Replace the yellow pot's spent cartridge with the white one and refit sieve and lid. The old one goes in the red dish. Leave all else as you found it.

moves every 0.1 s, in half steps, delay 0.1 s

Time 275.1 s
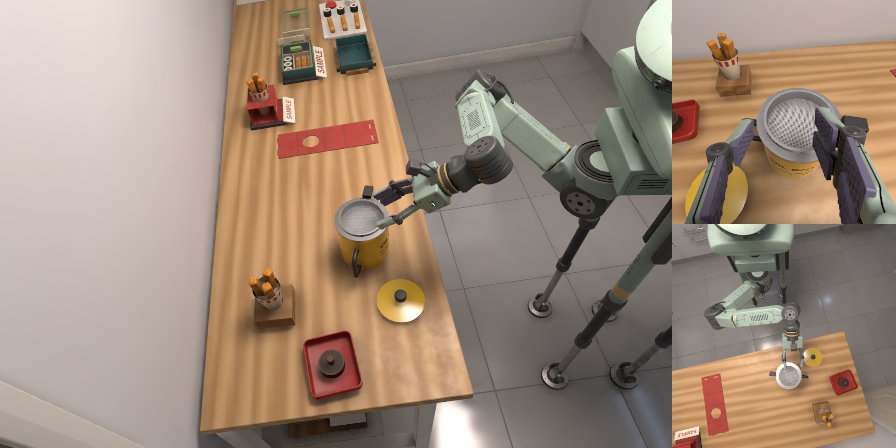C552 R505696404419558505506500600061e569688486

R531548401500478500500
R525558416500480500500
R521574433498480498500
R516582452500482498500
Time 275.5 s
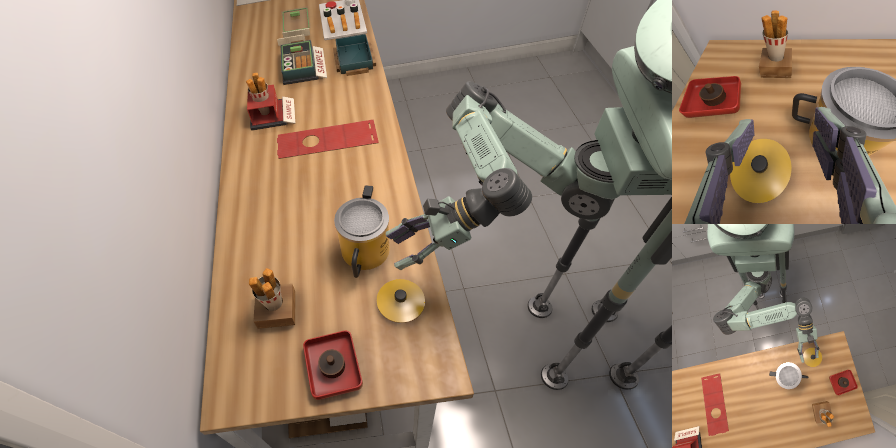C552 R512705384419559493491500600061e562689476

R510576472500484500500
R506564485500486500500
R501538496
hold
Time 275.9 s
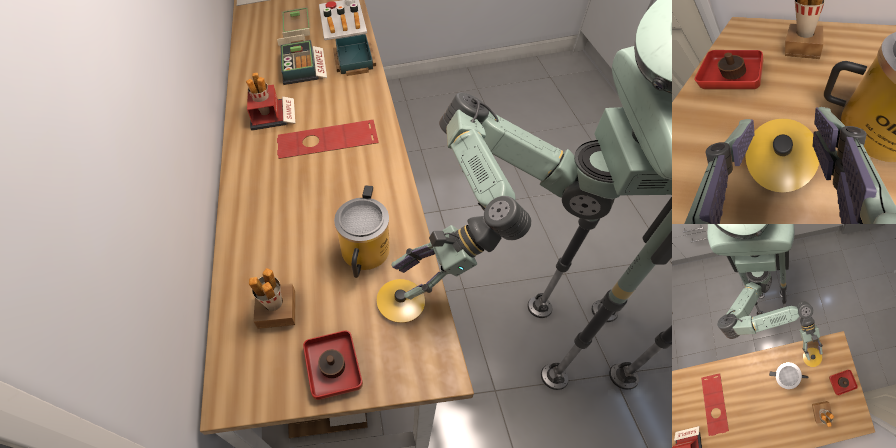C552 R514721376421559484480500598061e558696476

hold
hold
hold
hold
R490506499500500500485
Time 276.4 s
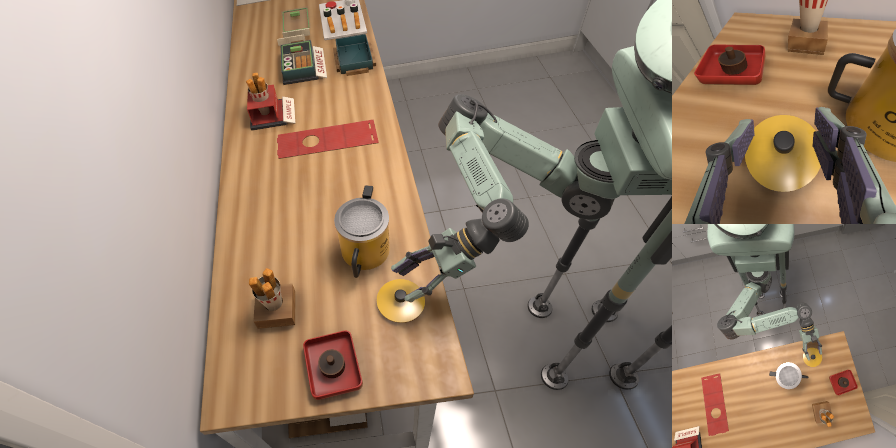C552 R514722376421559483479500598061e558697476

R481516496
R483532496
R492542497
R498544500
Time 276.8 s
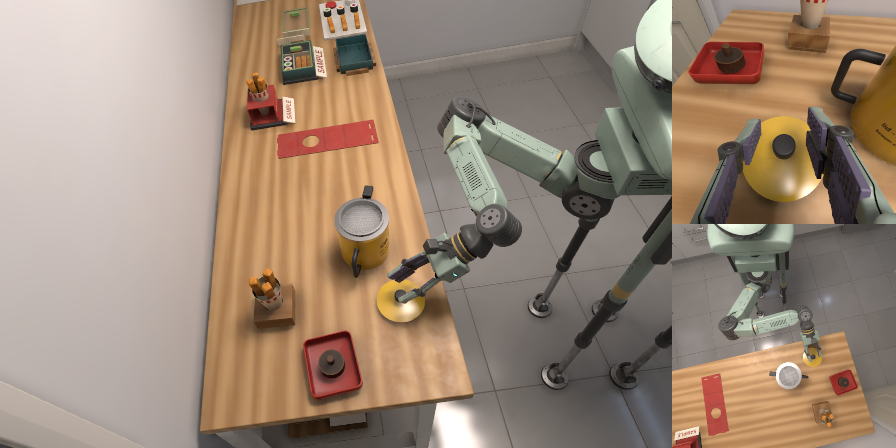C552 R512727376421559483479500598046e557699476

R500536500
R500520500
hold
hold
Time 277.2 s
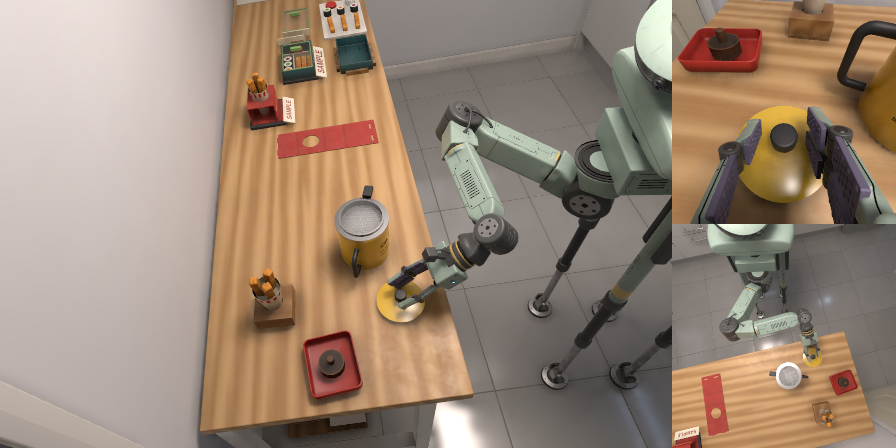C552 R511733376421559483479500598046e556702476

hold
R500500500500500500460
R500500500500500500460
R500500500500500500460
R500500500500500500460
R500500500500500500466
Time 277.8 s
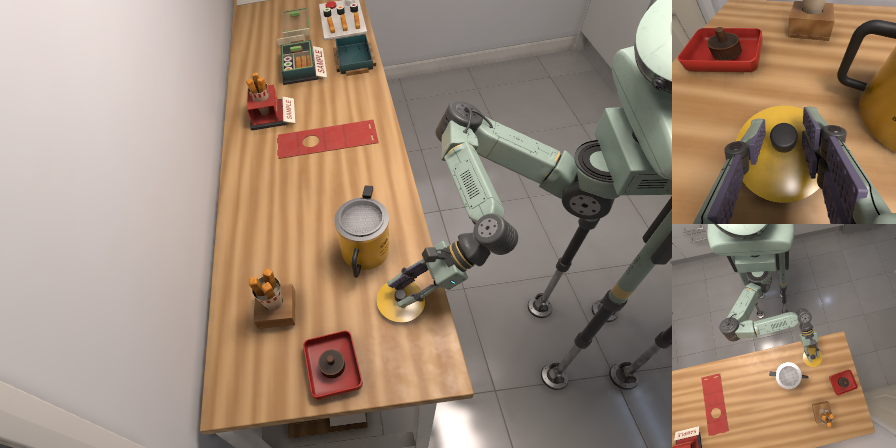C552 R511733376421559483479500598034e556702476

hold
hold
hold
hold
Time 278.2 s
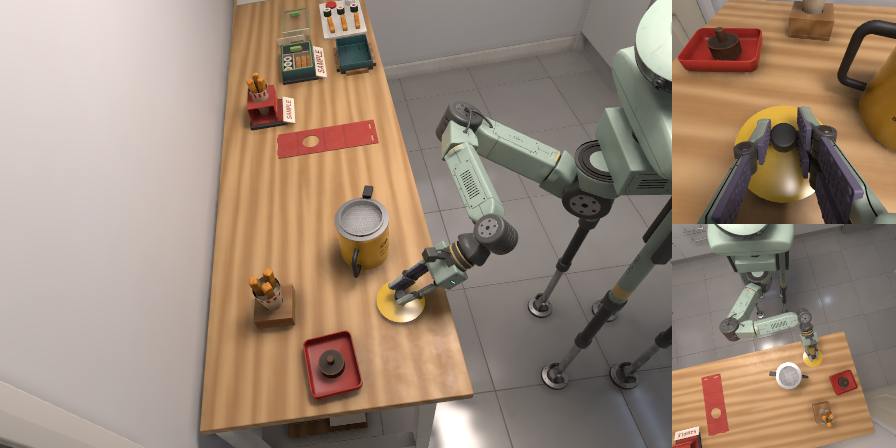C552 R511733376421559483479500598026e556702476

hold
R500472500
R498440502
R497410504
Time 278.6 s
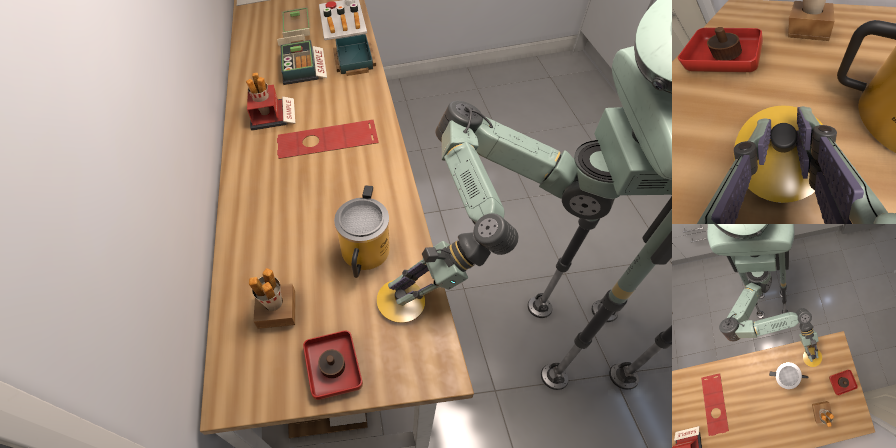C552 R511731376421559483479500598026e556701476

R495396509500502500500
R492390517e514466498
R489390524e502492498
R482404535500502502500e501502504
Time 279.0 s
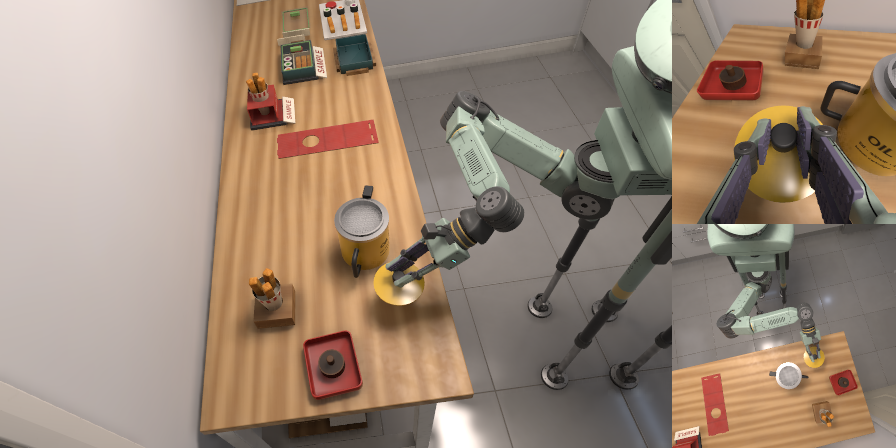C552 R510711377421560484480500598026e559694476

R477422543e510496511
R473438554500504502500
R470456561
R461478574
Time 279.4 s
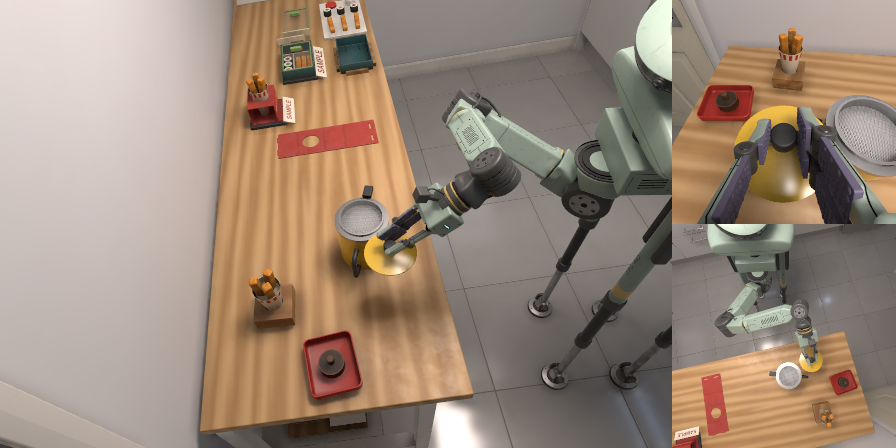C552 R506694386421559485481500598026e561693478

R455492587500502500500
R452502595
R455506589
R465514571500502500500
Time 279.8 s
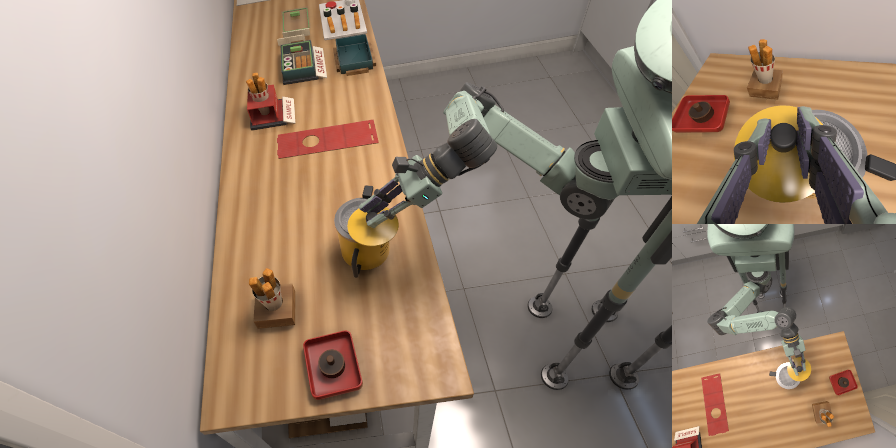C552 R498691403421560485482500598026e566698489

R476518548
R489512522
R497504506
hold
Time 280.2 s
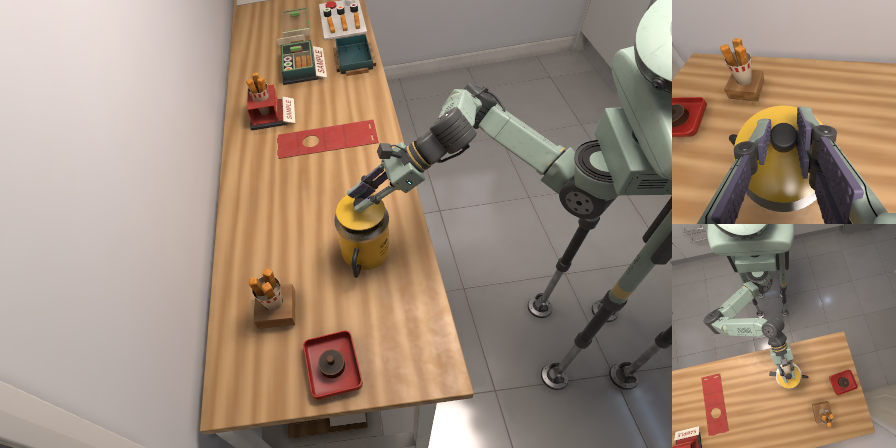C552 R492694414421560486482500598026e569703495

hold
hold
R502510500
R502522500
R500528500
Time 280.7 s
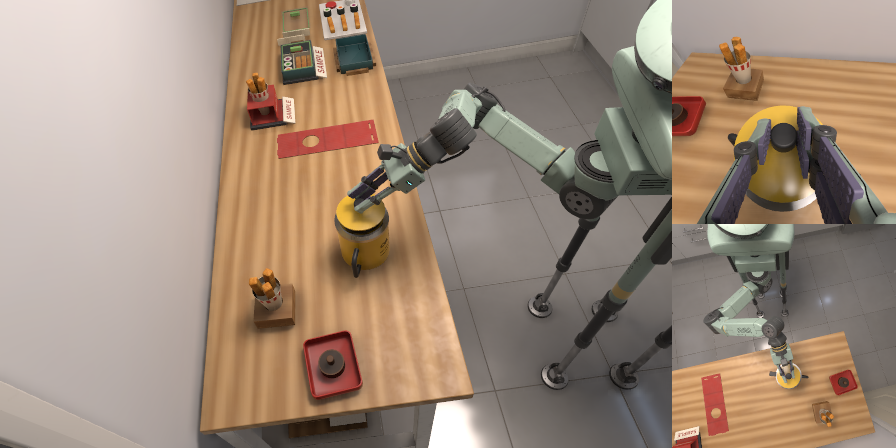C552 R492695414421560486483500598026e569704495

R500524500
hold
R500504500
hold
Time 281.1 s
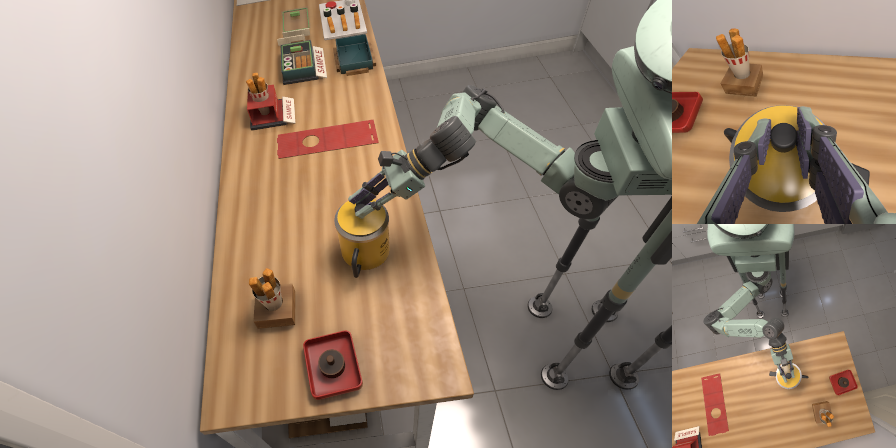C552 R492699414421560486483500598026e569706497

hold
R500500500500500500520
hold
hold
hold
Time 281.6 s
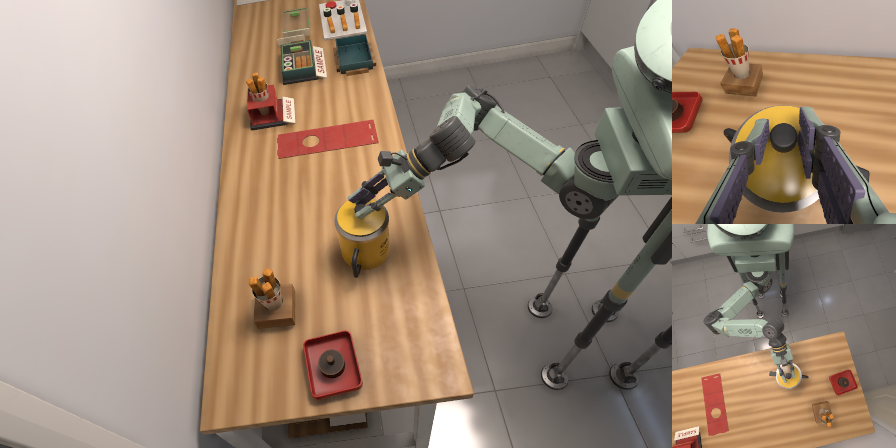C552 R492699414421560486483500598034e569706497

hold
hold
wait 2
R504482499500500500540
R512464502500500500540e499486494
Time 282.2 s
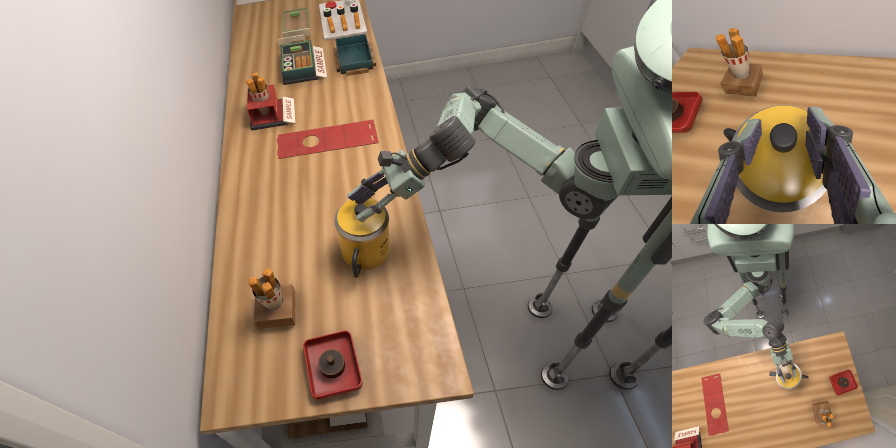C552 R492699414421560486483500598046e569706497

R533450506500500500540
R552448509500500500540
R568444513500500500540
R572448513500500500540
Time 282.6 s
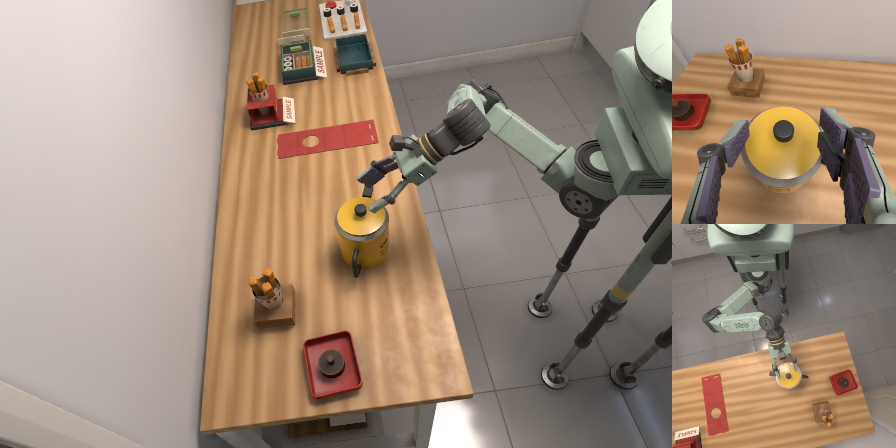C552 R500689415421559486482500598075e571702497

R560458510500500500540
R545468506
R523482505
R508494503
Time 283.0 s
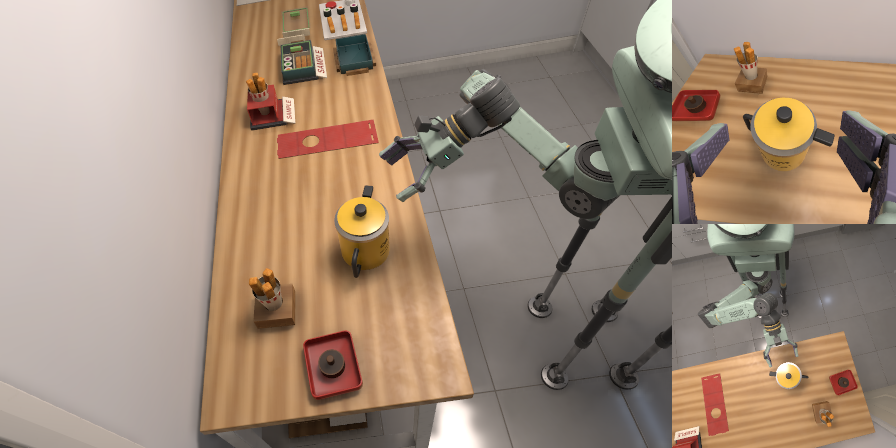C552 R512681417421559486482500598110e575697498

hold
hold
hold
hold
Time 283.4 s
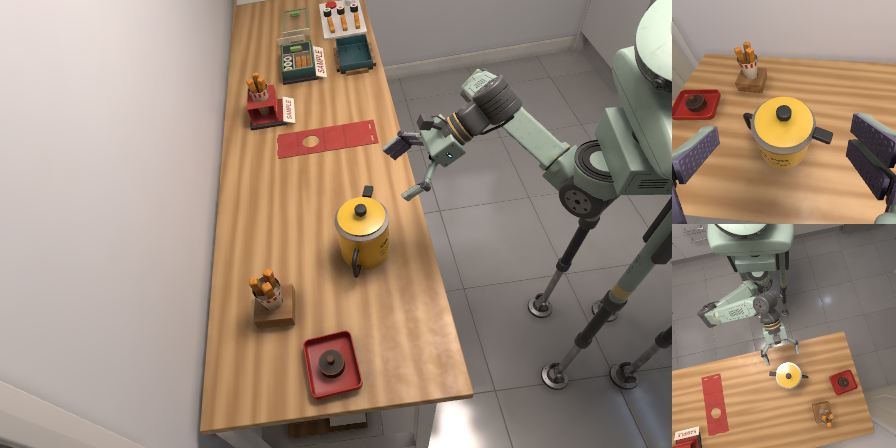C552 R512681417421559486482500598119e576696499

hold
hold
hold
hold
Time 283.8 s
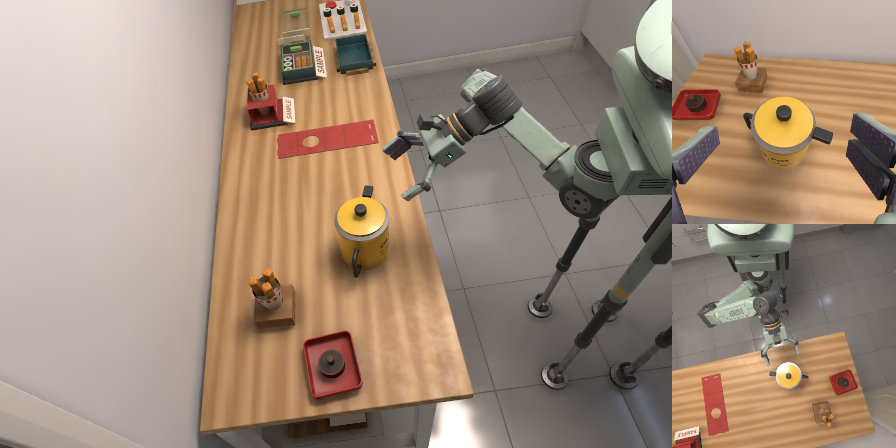C552 R512681417421559486482500598119e576696499

hold
hold
hold
hold
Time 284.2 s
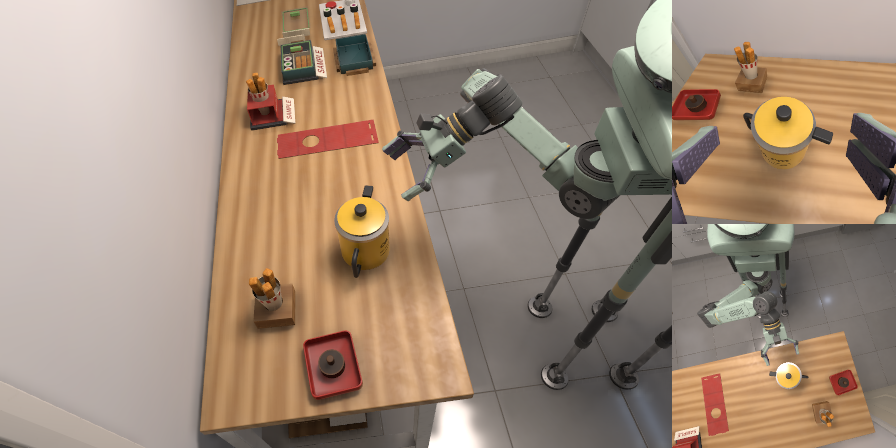C552 R512681417421559486482500598119e576696499

done
